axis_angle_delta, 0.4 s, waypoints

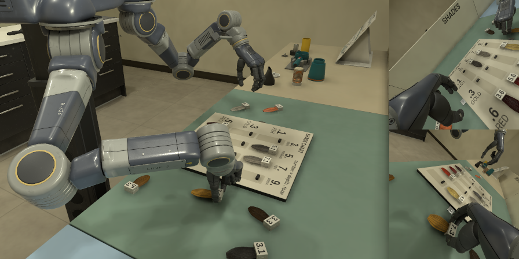R 404 -235 22, 0 0 -100, 13 99 0, 27, tips 15 25 124, 24 67 125, 6 67 125, -10 40 62, -21 39 56. L 471 200 154, 1 0 -100, -78 63 0, 46, tips 15 -16 124, 24 -77 125, 6 -77 126, -10 -41 66, -22 -39 59. Base. Camera 445 -825 524, -14 87 -48, 99 16 -2

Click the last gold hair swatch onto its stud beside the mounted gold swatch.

right position: 0.7 3.9 4.3; rotation: 0.00 0.00 -1.00 2.5; gripper: 1.2; thumb: 0.2 2.0 -0.5; index: -0.1 -0.9 -0.3; middle: 0.0 -1.0 -0.4; ring: 0.0 0.0 -0.4; little: 0.0 0.1 -0.3
left position: 0.0 0.0 0.0; thumb: 0.0 0.0 0.0; index: 0.0 0.0 0.0; middle: 0.0 -0.1 0.0; little: 0.1 0.0 0.0
